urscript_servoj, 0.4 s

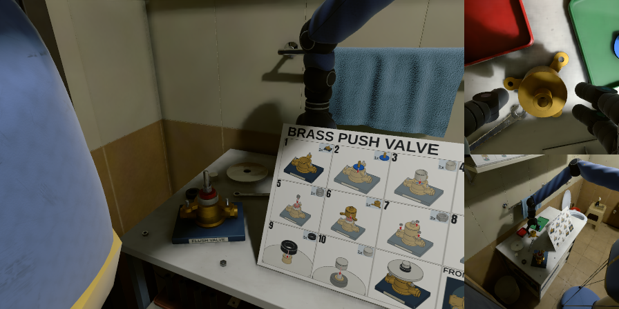R joints 93 25 -128 82 -54 7 -99, 845 -194 868, 0 0 -100, -38 -93 0, 81, tips 0 -53 176, 15 51 178, -15 51 178. Torso joints 864. Camera 69 -281 1276, 84 36 -42, 37 -93 -4
servoj([1.6247, 0.4327, -2.2347, 1.4391, -0.9389, 0.1203, -1.7240])
rq_move(119)
set_thumb([0.000, -0.053, 0.176])
set_index([0.015, 0.051, 0.178])
set_middle([-0.015, 0.051, 0.178])
set_torso([0.864])

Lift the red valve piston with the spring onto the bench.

servoj([1.6962, 0.4472, -2.2027, 1.5534, -1.0060, 0.1181, -1.6512])
rq_move(169)
set_thumb([0.000, -0.036, 0.177])
set_index([0.015, 0.035, 0.178])
set_middle([-0.015, 0.035, 0.178])
set_torso([0.863])
